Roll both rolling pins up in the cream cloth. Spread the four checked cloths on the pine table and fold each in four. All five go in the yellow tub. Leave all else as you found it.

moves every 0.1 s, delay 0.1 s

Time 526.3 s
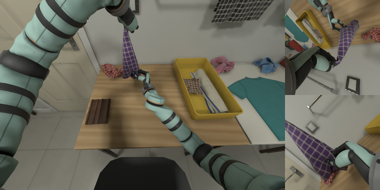C553 R488594355416496554554500584000t513536603i518543604m503544604e560620261 L484538359481527594430429506000t512456600i518453605m504457603e420546306 E500546

hold
Rm501491496
hold
hold
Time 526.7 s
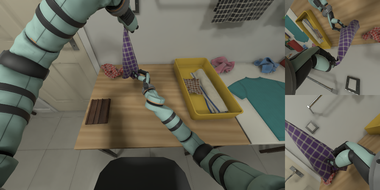C553 R488594355416496554554500584000t513536603i518543604m503544604e560620261 L484538359481527594430429506000t512456600i518453605m504457603e420546306 E500546

Rt504529483i498479489
hold
hold
hold
hold
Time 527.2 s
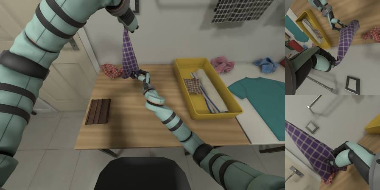C553 R488594355416496554554500584000t513536603i518543605m503544604e560620261 L484538359481527594430429506000t512456600i518453605m504457603e420546306 E500546

hold
hold
hold
hold
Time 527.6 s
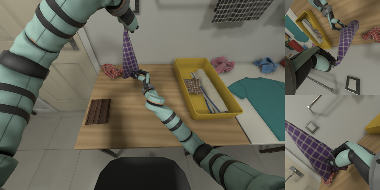C553 R488594355416496554554500584000t513536603i518543605m503544604e560620261 L484538359481527594430429506000t512456600i518453605m504457603e420546306 E500546

hold
hold
hold
hold
R503498499500500498500 L500499499499498498500
